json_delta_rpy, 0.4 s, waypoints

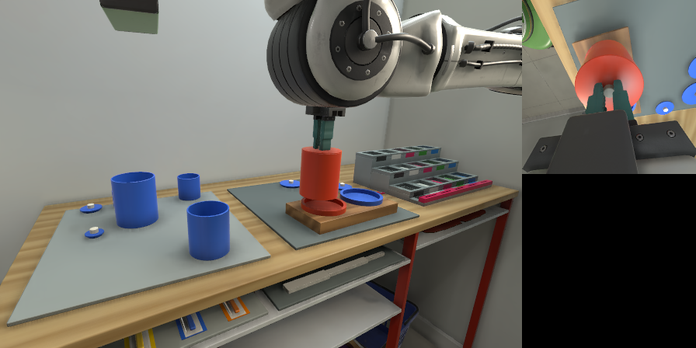R 643 -208 209, 0 1 -100, 100 7 0, 16. Base. Camera 58 180 316, 90 -34 -26, -35 -94 2

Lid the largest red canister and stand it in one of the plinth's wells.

{"arm": {"position": {"x": -6.3, "y": -13.8, "z": -3.9}, "rotation": {"roll": -0.1, "pitch": 0.1, "yaw": 0.0}, "grip": 0.00}}
